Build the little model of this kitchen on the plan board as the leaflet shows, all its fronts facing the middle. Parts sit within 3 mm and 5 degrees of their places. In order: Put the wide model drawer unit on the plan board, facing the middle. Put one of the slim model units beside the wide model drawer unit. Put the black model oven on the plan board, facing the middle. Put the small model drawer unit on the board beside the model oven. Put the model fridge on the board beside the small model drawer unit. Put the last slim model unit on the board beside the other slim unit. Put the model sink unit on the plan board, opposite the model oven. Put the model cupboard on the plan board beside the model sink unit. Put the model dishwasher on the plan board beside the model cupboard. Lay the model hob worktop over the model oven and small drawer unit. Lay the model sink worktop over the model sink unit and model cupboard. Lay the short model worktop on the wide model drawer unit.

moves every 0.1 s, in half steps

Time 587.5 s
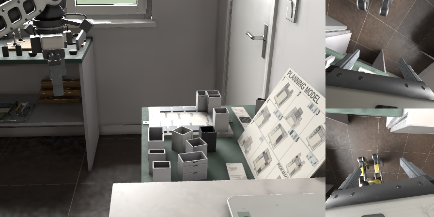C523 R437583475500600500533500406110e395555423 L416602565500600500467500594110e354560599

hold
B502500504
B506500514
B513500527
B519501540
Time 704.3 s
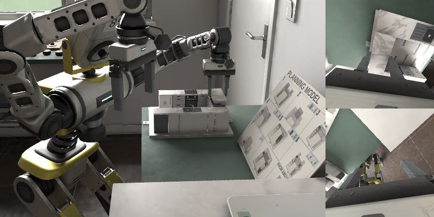C523 R486584454500600500452500413110e419555451 L550636595500600499400500495048e517608652

L502516507
L501512501
hold
hold
hold
L500504500
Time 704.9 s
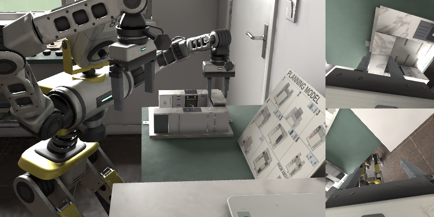C523 R486584454500600500452500412110e419555451 L550638595500600499400500495048e516609653

L501508499
L501510499
L500510500
L499512501
L500512500
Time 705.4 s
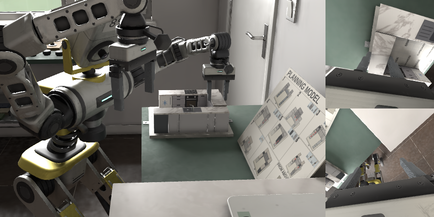C523 R486584454500600500452500412110e419555451 L550641595500600500400500495048e515610654

L501510499
L500504500
hold
hold
L500500500500500500512
hold
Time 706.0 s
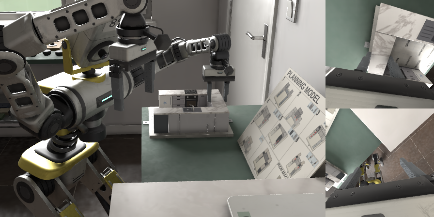C523 R486584454500600500452500412110e419555451 L551642595500600500400500495048e515610654

hold
hold
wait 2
L500486500
L499466499
L489436492
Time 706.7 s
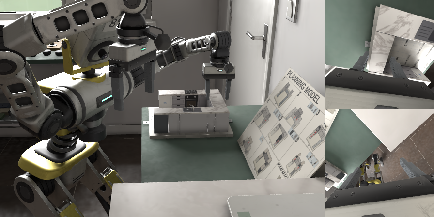C523 R486584454500600500452500412110e419555451 L550638595500600500400500495060e516609653

L474414486500500500540e514460483
L464420479500500500540e507450487
L460436478500500500535e500448489
L457448478e496450490
L460452478e494452489
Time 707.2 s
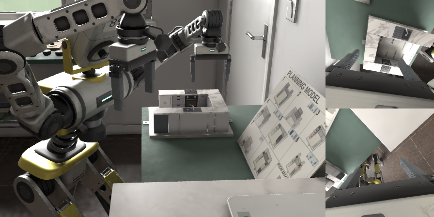C523 R486584454500600500452500412110e419555451 L541619590500600500400500495109e517597650

L469462481
L479474488500500500500
L490488496
hold
hold
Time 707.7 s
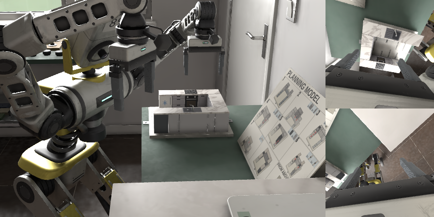C523 R486584454500600500452500412110e419555451 L536613587500600500400500495109e517592648

hold
hold
hold
hold
hold
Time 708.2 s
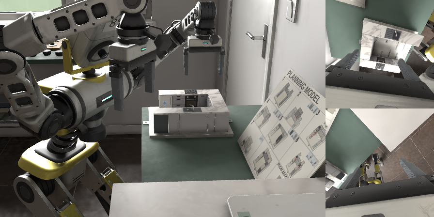C523 R486584454500600500452500412110e419555451 L536613587500600500400500495109e517592648

hold
hold
hold
hold
hold
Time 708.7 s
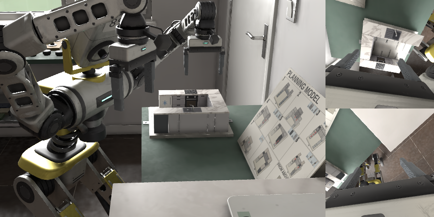C523 R486584454500600500452500412110e419555451 L536613587500600500400500495109e517592648

done
